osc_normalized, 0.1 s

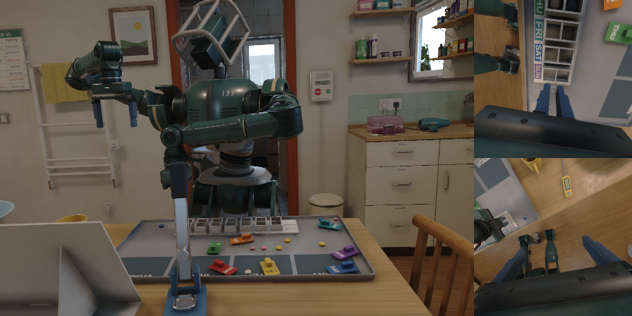R 351 -224 1111, 0 0 -100, 0 -100 0, 110. L 406 -5 870, 1 0 -100, 99 10 1, 13. Base. Camera 1239 435 1191, -94 -30 -19, -29 95 -5

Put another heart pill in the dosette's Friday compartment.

[0.000, 0.000, 0.000, 0.000, 0.000, 0.000, -1.00, -0.004, 0.143, -0.017, 0.000, 0.000, 0.000, 0.81, 0.000, 0.000, 0.000]
